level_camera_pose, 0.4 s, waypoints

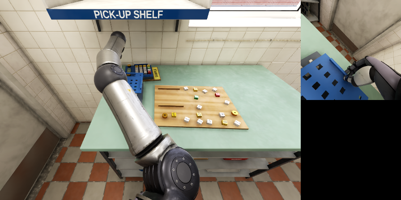R -195 372 536, 25 96 -12, -97 25 -2, 1, tips 12 31 104, 19 45 105, 5 45 104, -8 35 47. Base. Head -67 45. Camera 464, 0 70 71, 100 0 0
R451593384525596488403525498001t500500500i500500500m500500500r500500500 B500500500 E500500

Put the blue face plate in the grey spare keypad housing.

R451599388526596489403525498000t503522491i499491496m500492495r500501499
